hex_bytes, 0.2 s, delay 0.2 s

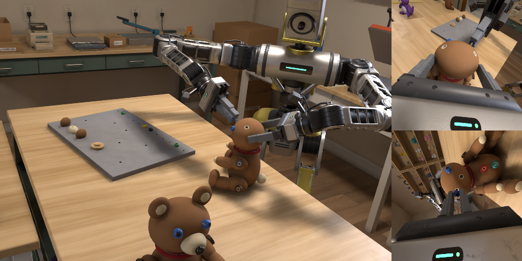R 147 436 1121, 61 39 -69, -26 92 30, 14. L 214 453 1052, -85 42 33, 37 0 93, 100. Base. Camera 625, 3 40 92, 100 -8 0

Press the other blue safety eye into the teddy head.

80180086C800800800FFF81A81181E8008008002F5800800800
